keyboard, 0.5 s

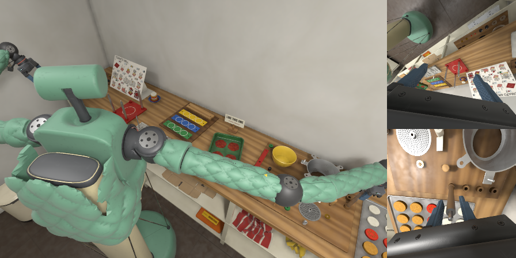R 816 944 497, 0 100 0, 30 0 95, 36. L -970 673 1156, 42 91 5, -12 0 99, 110. Base. Camera 1098, -1 70 71, 100 1 0

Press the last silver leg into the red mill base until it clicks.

R> f9 x36
